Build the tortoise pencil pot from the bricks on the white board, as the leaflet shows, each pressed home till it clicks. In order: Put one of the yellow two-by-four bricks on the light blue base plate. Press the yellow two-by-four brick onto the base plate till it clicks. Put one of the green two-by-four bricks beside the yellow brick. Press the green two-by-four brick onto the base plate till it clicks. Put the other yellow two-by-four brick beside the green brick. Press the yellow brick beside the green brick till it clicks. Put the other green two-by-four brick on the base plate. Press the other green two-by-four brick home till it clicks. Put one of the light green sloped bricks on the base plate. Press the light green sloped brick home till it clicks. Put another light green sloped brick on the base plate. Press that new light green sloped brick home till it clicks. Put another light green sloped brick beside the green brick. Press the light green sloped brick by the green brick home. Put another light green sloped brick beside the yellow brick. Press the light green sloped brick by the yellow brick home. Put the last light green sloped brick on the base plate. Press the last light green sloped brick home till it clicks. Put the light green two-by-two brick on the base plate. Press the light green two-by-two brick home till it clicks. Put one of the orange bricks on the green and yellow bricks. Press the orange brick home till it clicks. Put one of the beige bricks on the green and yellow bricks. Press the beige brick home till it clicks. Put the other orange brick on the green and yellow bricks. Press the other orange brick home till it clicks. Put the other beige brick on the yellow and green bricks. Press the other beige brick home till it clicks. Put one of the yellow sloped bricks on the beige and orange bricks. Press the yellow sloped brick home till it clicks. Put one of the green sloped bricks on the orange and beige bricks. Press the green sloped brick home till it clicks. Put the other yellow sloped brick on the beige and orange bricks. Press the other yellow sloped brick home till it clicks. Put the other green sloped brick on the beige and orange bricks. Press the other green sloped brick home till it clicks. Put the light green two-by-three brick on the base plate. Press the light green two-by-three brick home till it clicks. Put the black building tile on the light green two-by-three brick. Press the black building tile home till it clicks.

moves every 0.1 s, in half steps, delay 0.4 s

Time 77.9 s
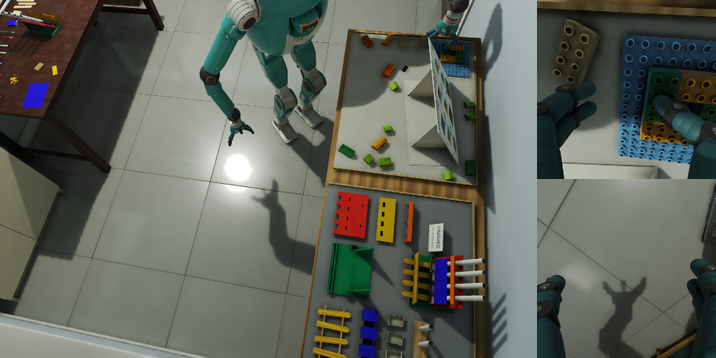C565 R413990538499600500584501554126t500425646i512574647m488574647e399859546 L656869570492600501598508480058t500536644i512460647m488460646e631783632

Lt500513503
Lt500515503
Lt500517503
Lt500518503
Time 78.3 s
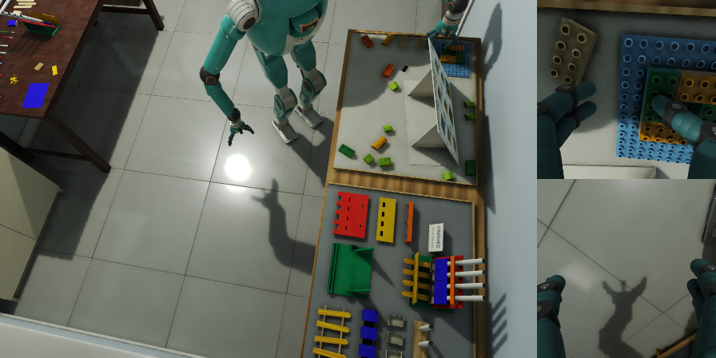C565 R413991539499600500584501554126t500425646i512574647m488574647e399859546 L657869570494600500598506480057t500535644i512460647m488460646e631783632

L500526502t500504503i500504500m500504500
L499510504t500499502i500510500m500510500e501496490
L495492505t500497501i500505500m500510500e499490496
L494474503t500496500i500505500m500505500
L494456501t500498500i500501500m500501500
L488446498500504502500t500491498i500508499m500506499
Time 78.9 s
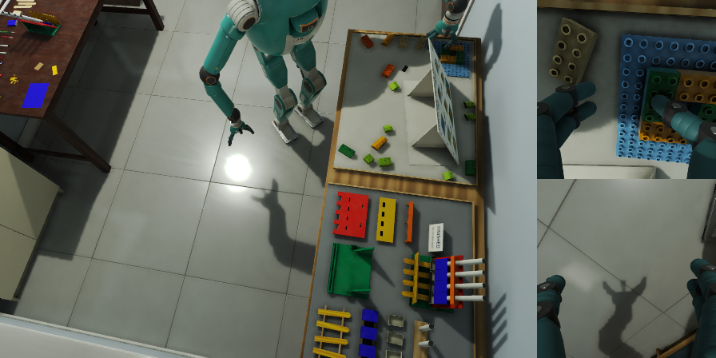C565 R412991539499600500584501554126t500425646i512574647m488574647e399859546 L656869570494600501598506480057t500535645i512461647m488460646e631783632

L473446494500510500500t500483495i500515497m500513497
L438452489500516500500t500497500i500503500m500502500
L403462488500522498500t500505502i500497501m500497501
L381474491499526496500t500510503
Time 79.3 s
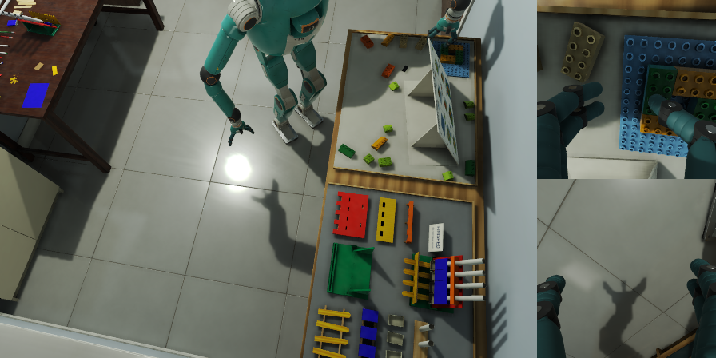C565 R413990538499600500584501554126t500425646i512574647m488574647e399859546 L656864570491600502597509480047t500532646i512467647m488469646e630780633

L377486492499528496500
L381496477500532498500
L392504455498536498500e505498451
L414510424497538496500e506504416
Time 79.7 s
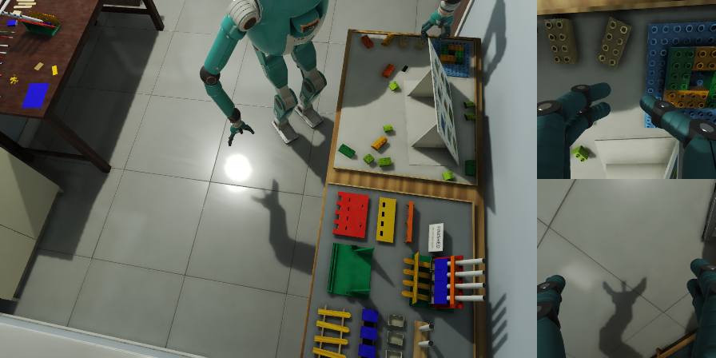C565 R413990538499600500584501554126t500425646i512574647m488574647e399859546 L643853568492600502595508469034t500525645i512474646m488474646e629776637

L441514400497536496500e504514392
L461522387497532496500e497522381
L473524383497528496500e487520383
L474530395498524498500
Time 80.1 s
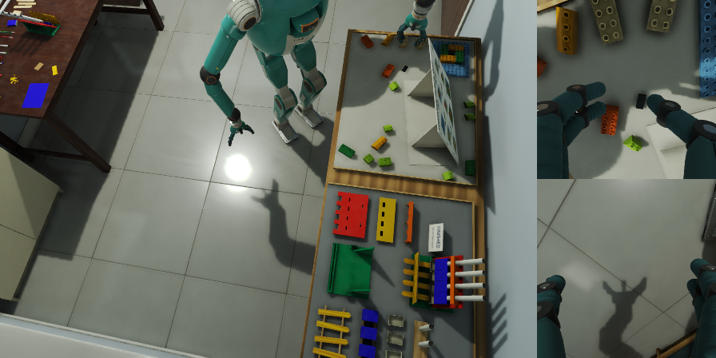C565 R413990538499600500584501554126t500425646i512574647m488574647e399859546 L618852563496600502585505447043t500530646i512471647m488471646e629774634

L471538413498520498500
L475536441496514499500
L481530466496508499500
L490518485
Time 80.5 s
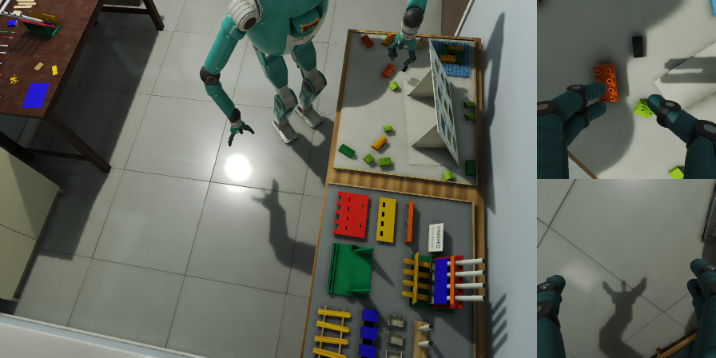C565 R413990538499600500584501554126t500425646i512574647m488574647e399859546 L608855540499600501570502428043t500531646i512471647m488471646e628778610

hold
L500502500500500500500
hold
L502502502
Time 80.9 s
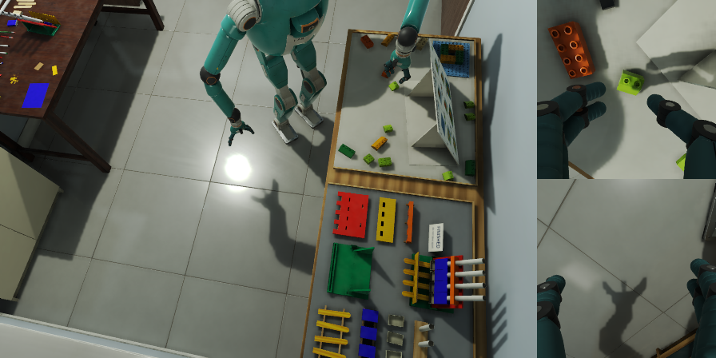C565 R413990538499600500584501554126t500425646i512574647m488574647e399859546 L603863526500600500561500421043t500531646i512470647m488471646e624783595

L504514499
L505528495
L503538495
L502540498502498500500
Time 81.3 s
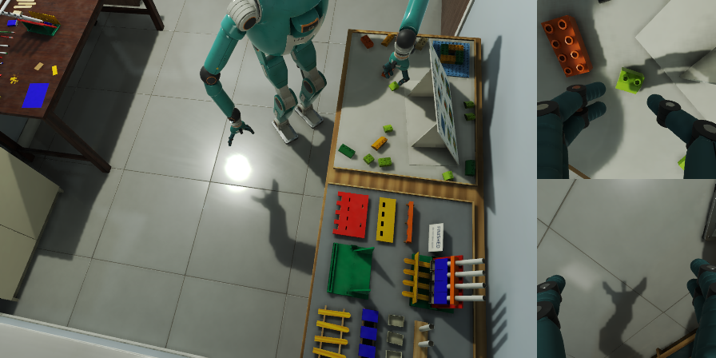C565 R413990538499600500584501554126t500425646i512574647m488574647e399859546 L602864526500600500561500421043t500531646i512470647m488471647e624784595

L500534500
L500524500500500500500
hold
L500504500
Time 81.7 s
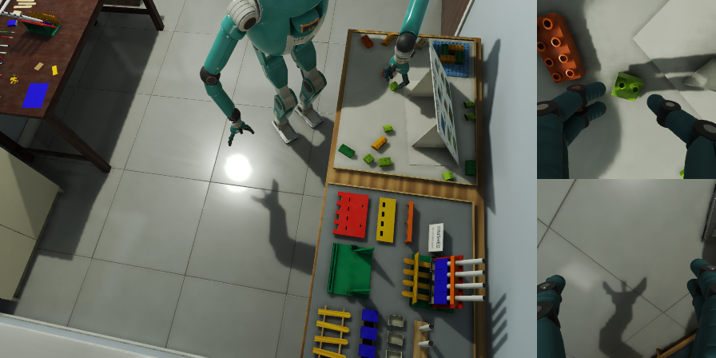C565 R413990538499600500584501554126t500425646i512574647m488574647e399859546 L603870525500600500561500421043t500531646i512470647m488471646e624787594

hold
hold
Lt500493500i500508500
Li500513501
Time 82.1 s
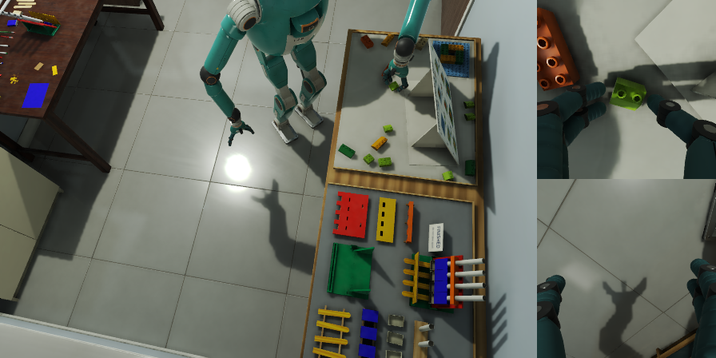C565 R413990538499600500584501554126t500425646i512574647m488574647e399859546 L603874525500600500561500421043t500531646i512470647m488471646e624790593

Li500513501
Li500514499
Li500515497
Lt500498499i500517496
Lt500495498i500518495
Lt500491497i500519493
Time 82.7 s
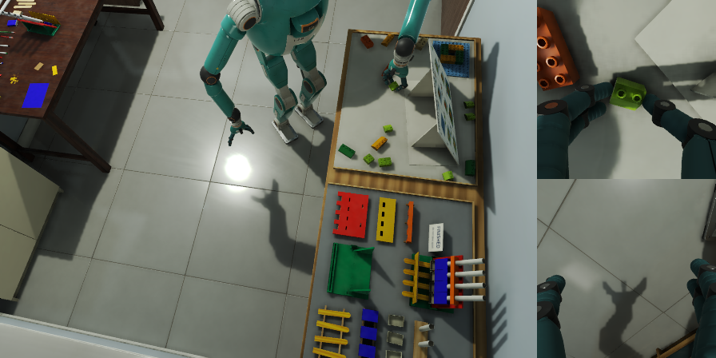C565 R413990538499600500584501554126t500425646i512574647m488574647e399859546 L603874525500600500561500421032t500525646i512480648m488471646e624790592

Lt500487496i500518493
Lt500483495
hold
hold
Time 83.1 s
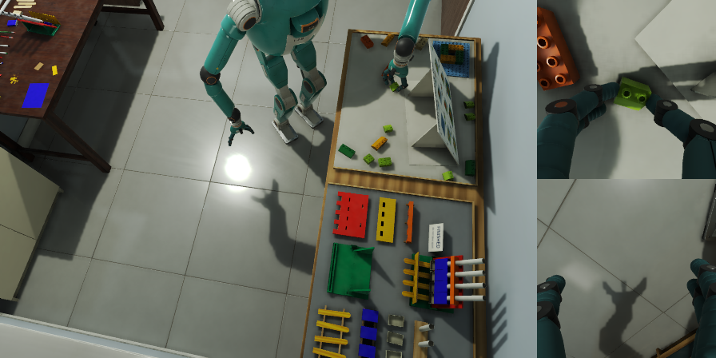C565 R413990538499600500584501554126t500425646i512574647m488574647e399859546 L603874525500600500561500421033t500528646i512486648m488471646e624789592

L500492500
L500480500
L500460500
L500446500
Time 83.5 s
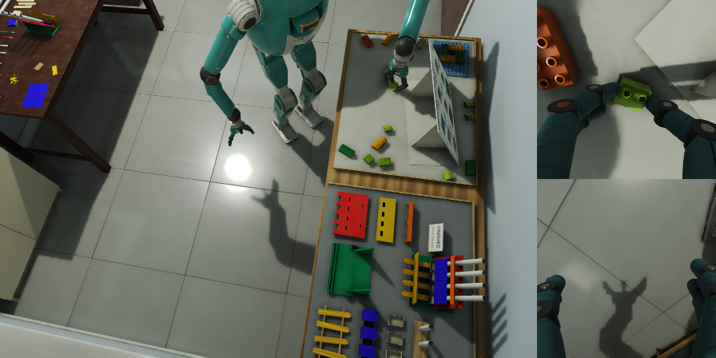C565 R413990538499600500584501554126t500425646i512574647m488574647e399859546 L603874525500600500561500421032t500527646i512486648m488471646e624789592

L500436500
L500436500
L500446502
L500460500
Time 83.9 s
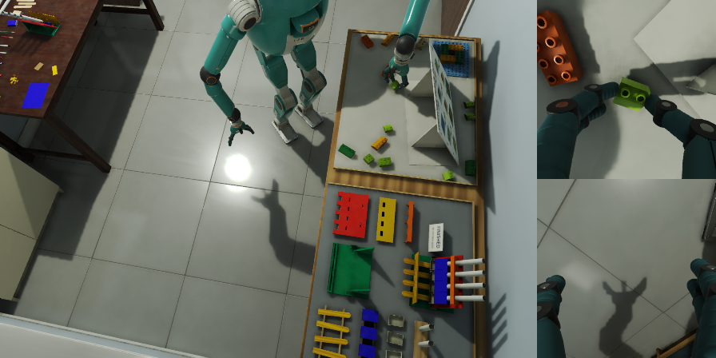C565 R413990538499600500584501554126t500425646i512574647m488574647e399859546 L603870525500600500561500421031t500526646i512485649m488471646e624787593

L498480500
hold
hold
hold
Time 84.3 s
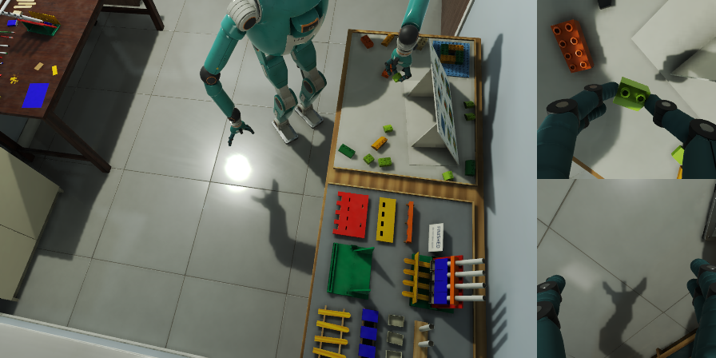C565 R413990538499600500584501554126t500425646i512574647m488574647e399859546 L603857525500600500561500421031t500526646i512485649m488471647e624781595

hold
B501499499
B505496490
B511490473
B518484455
B524479444
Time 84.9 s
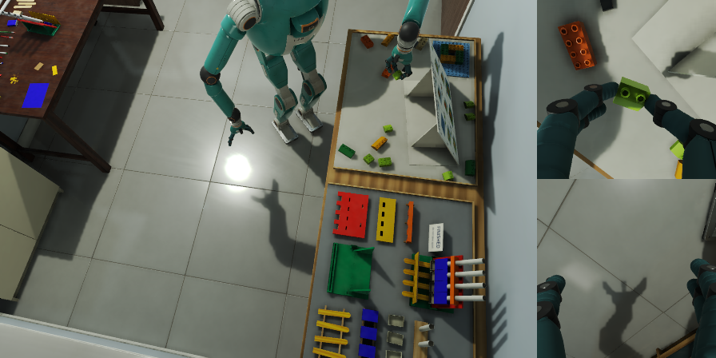C565 R413990538499600500584501554126t500425646i512574647m488574647e399859546 L603854525500600500561500421031t500526646i512485649m488471646e624780596

B526477440
B524478443
B519483454
B511489471
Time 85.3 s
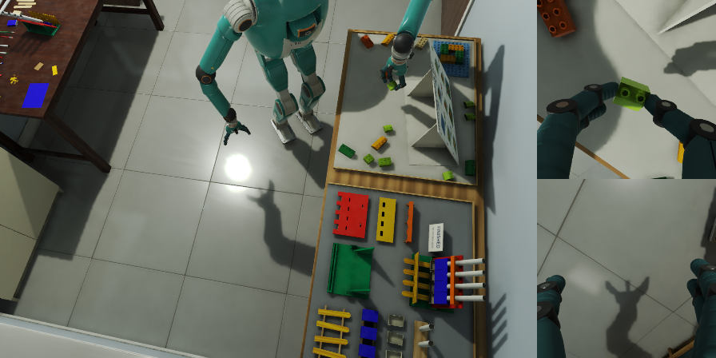C565 R405990539499600500589501546126t500425646i512574647m488574647e394859547 L594854508500600500554500416031t500526646i512485649m488471646e622780581

L503498504
hold
L503498504498500502500
hold
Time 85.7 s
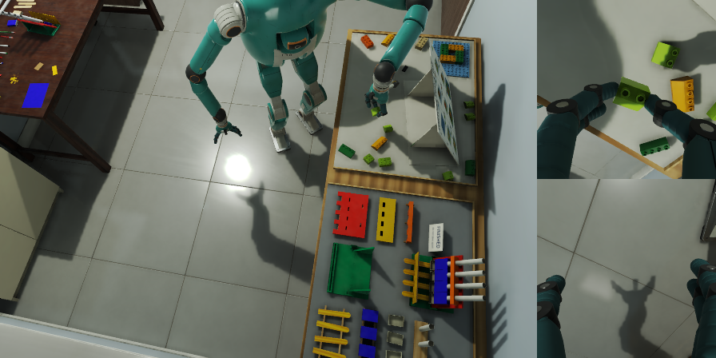C565 R393991540499600500595500532126t500425646i512574647m488574647e383859551 L574854480501600501540500408031t500526646i512485649m488471646e613780546

hold
hold
hold
L519502517500492500500
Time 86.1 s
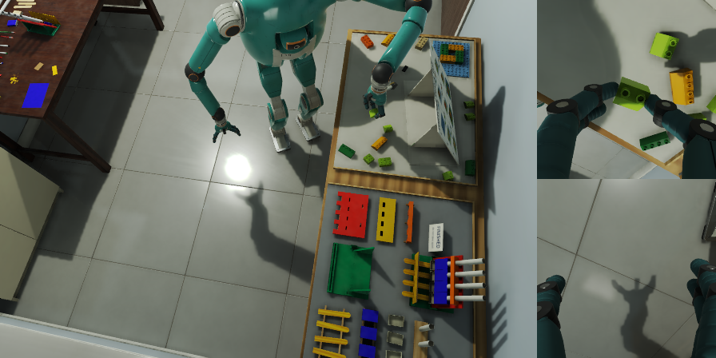C565 R392990541499600500595501531126t500425646i512574647m488574647e381859551 L573854480500600500539500408031t500526646i512485649m488471646e611780543

L540504537500482500500
L558504564500470500500
L563504586502460502500
L559504600502454502500
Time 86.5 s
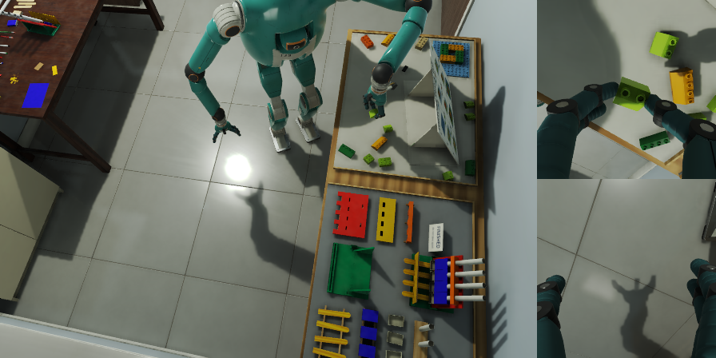C565 R392990541499600500595501531126t500425646i512574647m488574647e381859551 L573854480500600500540500408031t500526646i512485649m488471646e611780543

L552506607502450502500
L547504612502446502500
L543504613502442502500
L543504613502440502500
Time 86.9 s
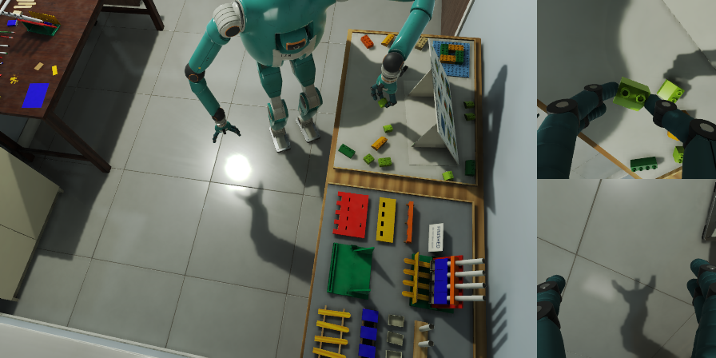C565 R392990541499600500595501531126t500425646i512574647m488574647e381859551 L586855495499600500561501421031t500526646i512485649m488471646e619779556

L543504611502438502500
L549504610502434502500
L556504605502430502500
L569504597502424502500
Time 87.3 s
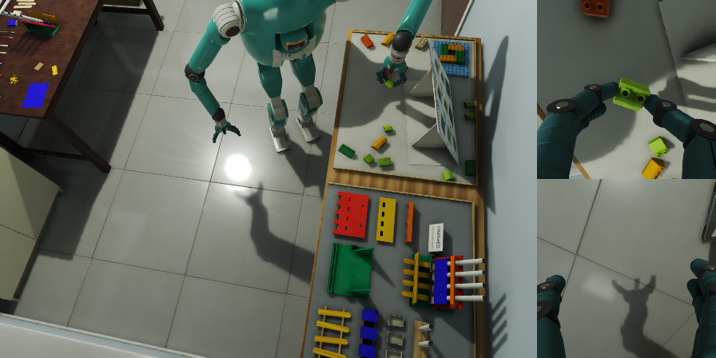C565 R392990541499600500595501531126t500425646i512574647m488574647e381859551 L596856519498600501588502452031t500526646i512485649m488471646e626776581

L581504585502422502500e468484596
L597506567501422504500
L608506549500422502500
L616506533500426502500
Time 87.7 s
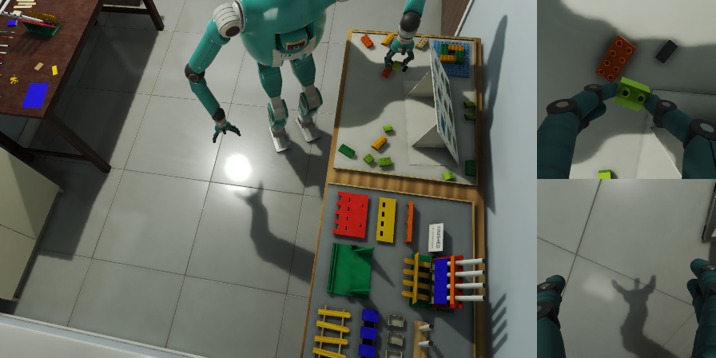C565 R392990541499600500595501531126t500425646i512574647m488574647e381859551 L607857542497600500600503501031t500526646i512485649m488471646e624771607

L618506519500430502500
L621506510500434500500
L620506506500440500500
L620506504498442500500
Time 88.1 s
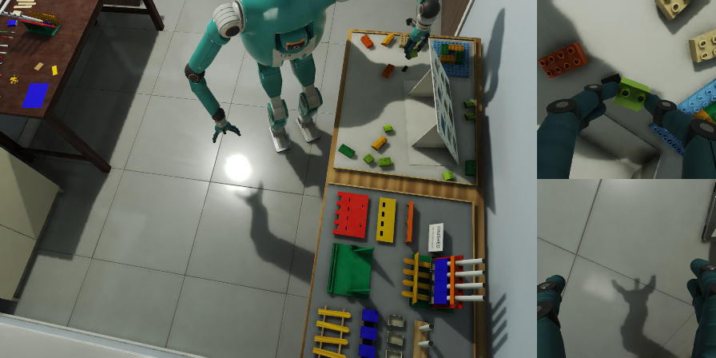C565 R392990541499600500595501531126t500425646i512574647m488574647e381859551 L628858555495600499583505556031t500526646i512485649m488471646e618768623

L620508506498444500500
L619510513500448498500
L616512519500450498500
L605516529498456498500
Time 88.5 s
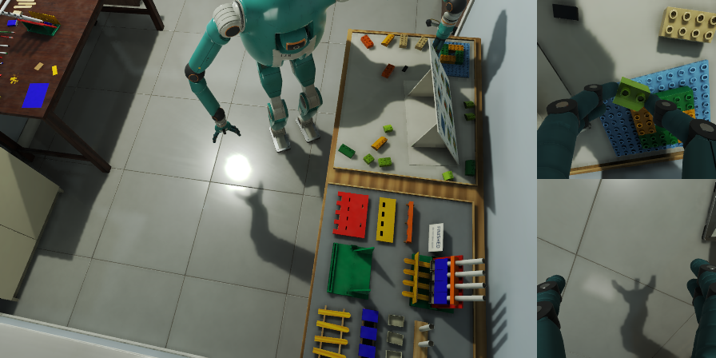C565 R392990541499600500595501531126t500425646i512574647m488574647e381859551 L654859557495600496547506588031t500526646i512485649m488471646e620768619

L590516533498464498500
L565514529500476498500
L542514522500484498500e508522471
L520508511e503508481
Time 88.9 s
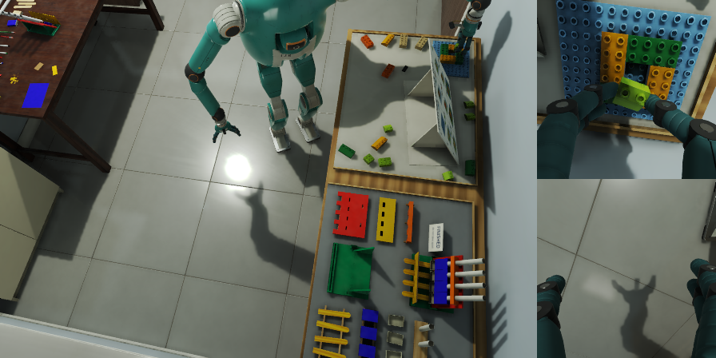C565 R392990541499600500595501531126t500425646i512574647m488574647e381859551 L679862560497600494511507599031t500526646i512485649m488471646e625773607

hold
L500500500
hold
hold
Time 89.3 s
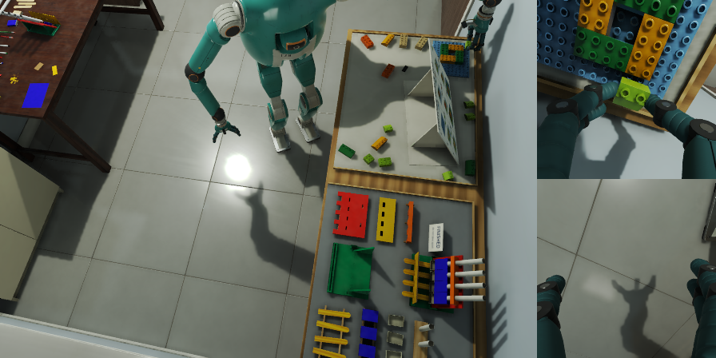C565 R392990541499600500595501531126t500425646i512574647m488574647e381859551 L691865566498600493494507600031t500526646i512485649m488471646e627780598

hold
L498504500506494501500
L496510499510490502500
L496520499
L498526500502498502500
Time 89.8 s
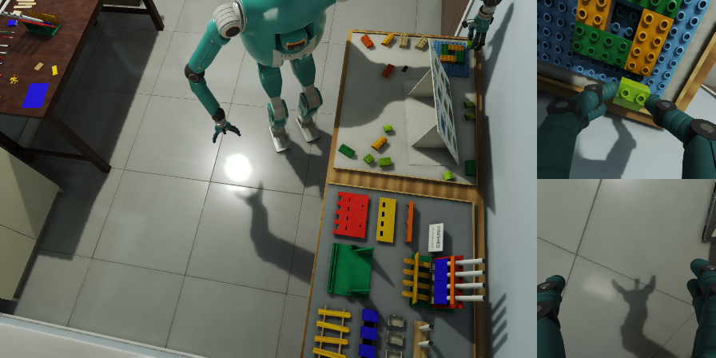C565 R392990541499600500595501531126t500425646i512574647m488574647e381859551 L691865566498600493494507600031t500526646i512485649m488471646e627780598

L498524502
L498516500
L498510500
L498506500
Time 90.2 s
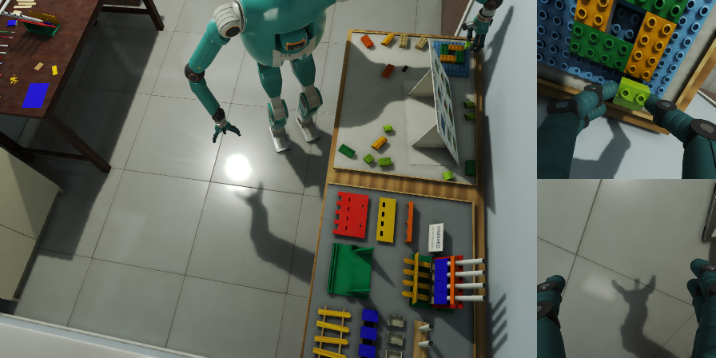C565 R392990541499600500595501531126t500425646i512574647m488574647e381859551 L691867566498600497490503599031t500526646i512485649m488471646e628781595

L500506500
L500506500
L500506500
L500508500
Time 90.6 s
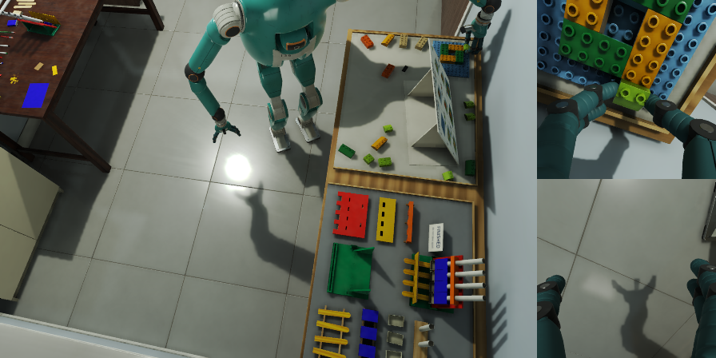C565 R392990541499600500595501531126t500425646i512574647m488574647e381859551 L690871566497600497489502599031t500526646i512485649m488471647e628783594

hold
hold
L500502498
L500496498
hold
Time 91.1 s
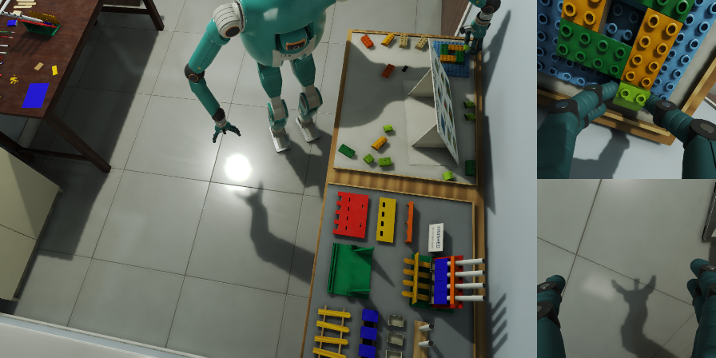C565 R392990541499600500595501531126t500425646i512574647m488574647e381859551 L690872567497600497489503599031t500526645i512485649m488471646e628783594

L500498498502500502500
hold
L500502498
L500504502
L500506502
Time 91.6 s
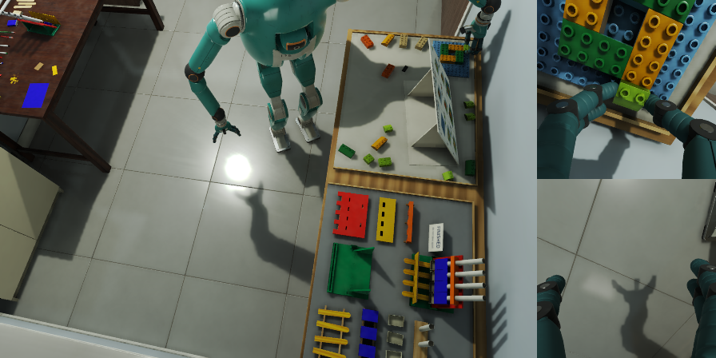C565 R392990541499600500595501531126t500425646i512574647m488574647e381859551 L690871566497600497489502599031t500526645i512485649m488471646e628783594

L500506500
L500508500
hold
hold
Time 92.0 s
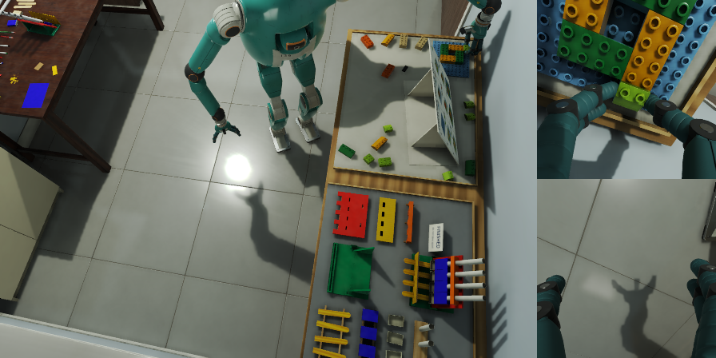C565 R392990541499600500595501531126t500425646i512574647m488574647e381859551 L690872566496600498490501599031t500526645i512485649m488471646e628784593

L500508500t500499500i500515495
Li500505499
Lt500501500i500499500m500499500
L500504502t500501500i500497500m500497500
L500498500t500502500i500496500m500496500
